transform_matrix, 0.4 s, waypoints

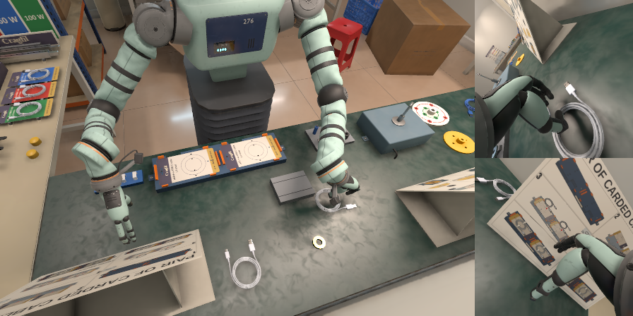R 523 -403 108, 0 0 -100, 100 0 0, 81, tips 13 -10 103, 18 89 104, 3 90 105. L 576 214 21, 0 0 -100, -7 -100 0, 17, tips 14 -19 90, 14 -59 91, 5 -37 62. Base. Camera 832 -221 723, -56 18 -81, 28 96 2
right matrix: -0.002 1.000 0.002 0.523 1.000 0.002 0.001 -0.403 0.001 0.002 -1.000 0.108; gripper: 0.081; thumb: 0.013 -0.010 0.103; index: 0.018 0.089 0.104; middle: 0.003 0.090 0.105
left matrix: 0.998 -0.068 -0.003 0.576 -0.068 -0.998 -0.001 0.214 -0.003 0.002 -1.000 0.021; gripper: 0.017; thumb: 0.014 -0.019 0.090; index: 0.014 -0.059 0.091; middle: 0.005 -0.037 0.062
base: 0.000 0.000 0.000

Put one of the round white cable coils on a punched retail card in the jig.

left matrix: 0.992 -0.129 -0.003 0.577 -0.129 -0.992 0.002 0.212 -0.003 -0.001 -1.000 0.016; gripper: 0.013; thumb: 0.014 -0.022 0.090; index: 0.014 -0.056 0.091
